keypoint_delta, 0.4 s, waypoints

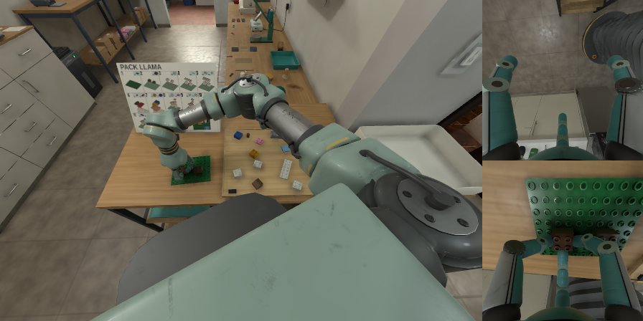R -240 569 322, -4 100 -5, 92 1 -39, 22, tips 0 -24 145, 20 12 145, -8 5 141. L -519 270 -34, 0 100 0, 89 0 45, 142, tips 0 82 147, 71 -41 147, -71 -41 147. Base. Head -27 56. Camera 1437, 0 83 56, 100 0 0

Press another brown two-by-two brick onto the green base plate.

R500505501515501492487500504t500516493i479487489m510494494 L498501501501499501501500501 B500500500
